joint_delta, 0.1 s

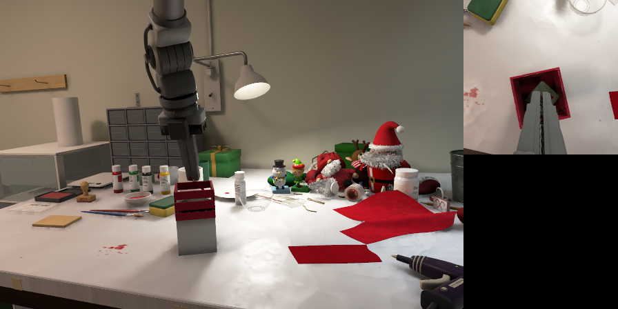R joints -25 45 34 101 130 -28 36, 392 447 160, 20 27 -94, 80 -60 0, 2. Torso joints 306. Camera 173 -181 302, 44 89 -16, 89 -45 -4

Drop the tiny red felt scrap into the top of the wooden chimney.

R483518475501478525523498
